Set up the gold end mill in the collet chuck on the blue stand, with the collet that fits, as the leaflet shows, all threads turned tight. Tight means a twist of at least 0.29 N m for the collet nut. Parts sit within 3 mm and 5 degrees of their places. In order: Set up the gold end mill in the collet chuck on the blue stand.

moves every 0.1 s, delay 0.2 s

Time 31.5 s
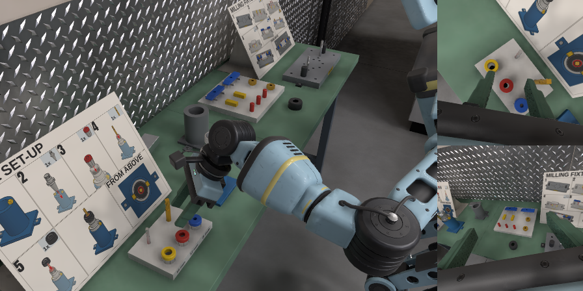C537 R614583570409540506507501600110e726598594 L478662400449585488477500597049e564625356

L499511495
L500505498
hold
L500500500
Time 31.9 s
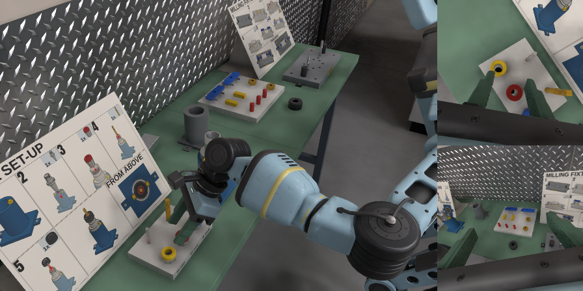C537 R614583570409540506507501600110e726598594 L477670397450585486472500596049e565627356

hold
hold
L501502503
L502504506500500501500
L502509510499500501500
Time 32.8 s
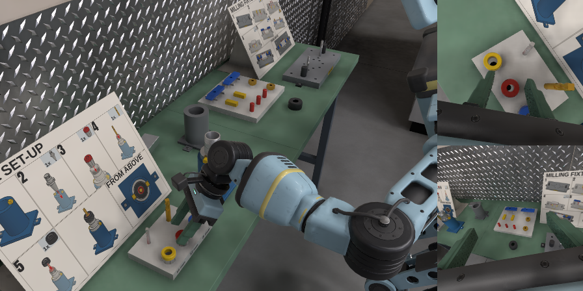C537 R614583570409540506507502600110e726598594 L479674401449585485472500596049e564628357

L500507501
L500503500
hold
L500500500500500500460
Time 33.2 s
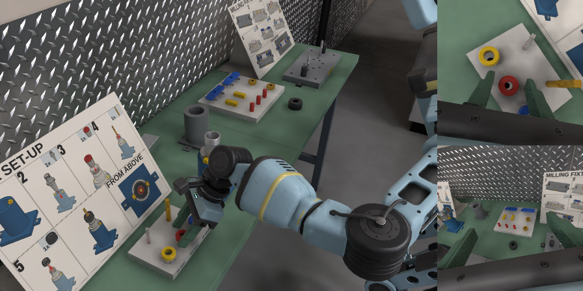C537 R614583570409540506507501600110e726598594 L479678402449585485472500596049e564630357

L500500500500500500460
L500500500500500500460
L500500500500500500470
hold
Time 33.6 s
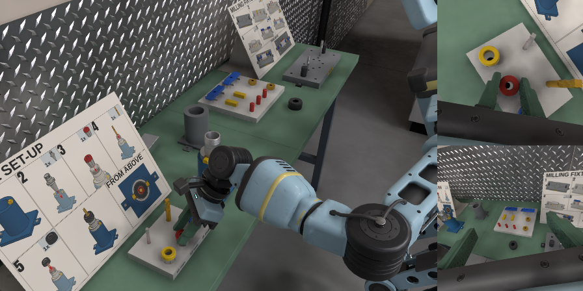C537 R614583570409540506507501600110e726598594 L479678402449585485472500596030e564630357

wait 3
L500495500
L500488500
L500478500
L501470502
L504463510500502500500
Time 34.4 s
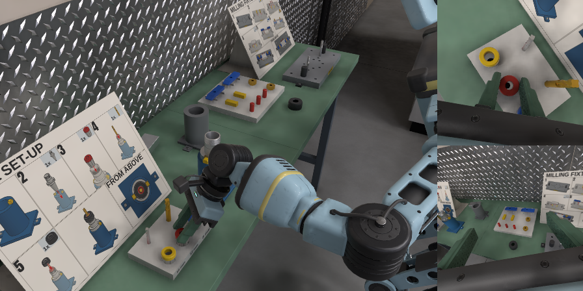C537 R613583570409540506507501600110e726598594 L479676402449585485472500596030e564629357

L507461520500504500500
L511463530500506500500
L513468537500506500500e488495514
L514471539500507500500e486494517
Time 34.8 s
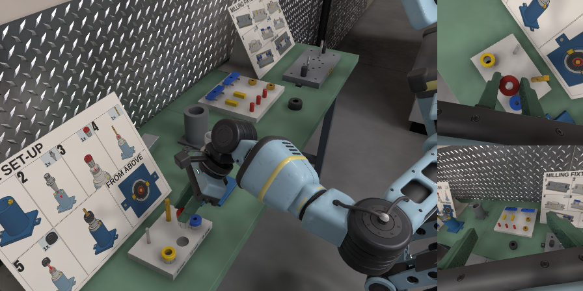C537 R613583570409540506507501600110e726598594 L480661406448585486475500597030e562627359

L515471539500507500500e486495518
L515471539500508500500
L514471539500508500500
L514471539500507500500
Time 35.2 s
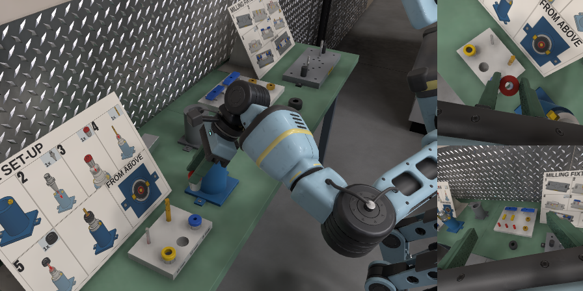C537 R613583570409540506507502600110e726598594 L487648422447585492485501599030e557625365

L514472539500507500500
L514476536500506500500
L513480533501505500500e490486521
L511489528501504500500e493486516
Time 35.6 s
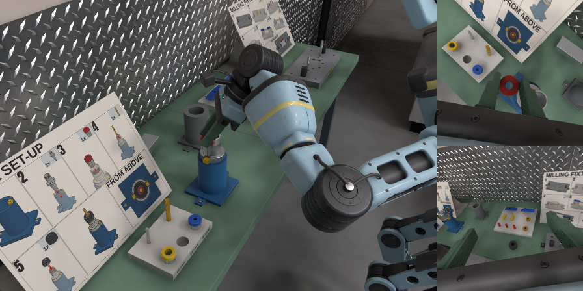C537 R613583570409540506507501600110e726598594 L493635439446584498496501600030e550622376

L508498522500503500500e495494512
L505505513500502500500e498500505
L502507506
L500505501
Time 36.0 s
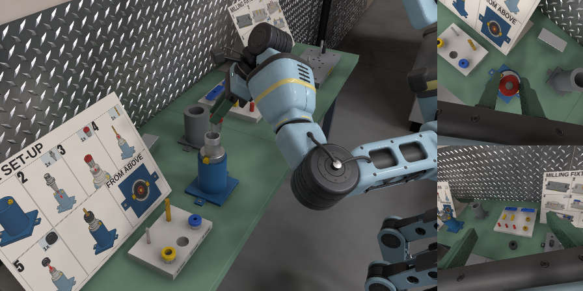C537 R614583570409540506507502600110e726598594 L498630452446584501503500600030e546618384

hold
hold
hold
L497502500
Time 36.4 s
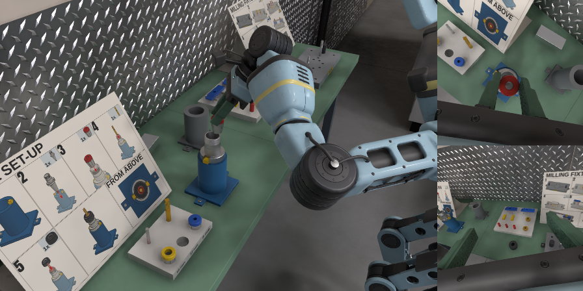C537 R613583570409540506507501600110e726598594 L498632453446584502503500600030e546619384

L494506499
L493512500
L494517500
L497517500
L500514500
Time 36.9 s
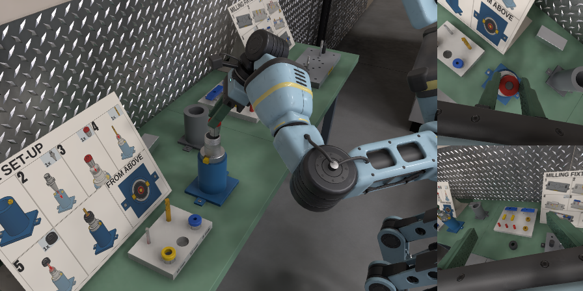C537 R613583570409540506507501600110e726598594 L496635453446584502503500600030e546620384

L501509500500501500500
L500506500
hold
L500501500500500500516
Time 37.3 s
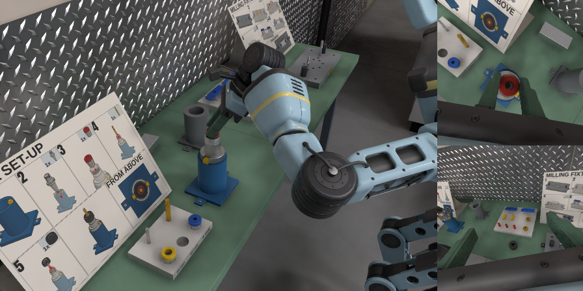C537 R613583570409540506507502600110e726598594 L496642453447584502504500600030e547623383

hold
hold
hold
hold
